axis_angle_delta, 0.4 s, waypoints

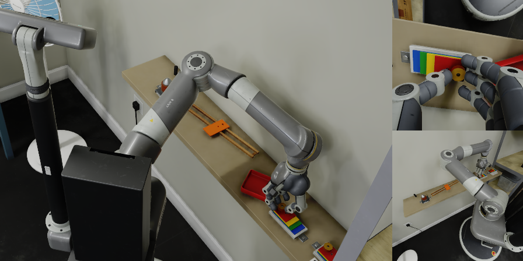R 172 -474 935, 0 -1 -100, 62 79 0, 19, tips 0 -21 175, 30 14 176, 0 21 179, -30 13 176. Base. Camera -863 -268 2268, 69 6 -72, 17 -98 8

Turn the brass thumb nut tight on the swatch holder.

position: -0.2 0.3 0.0; rotation: 0.01 -0.01 -1.00 20.7; gripper: 0.4; thumb: 0.0 1.1 -0.4; index: 0.0 -0.1 0.0; middle: 0.0 -1.1 -0.4; ring: 0.0 -0.1 0.0
base: 0.0 0.0 0.0
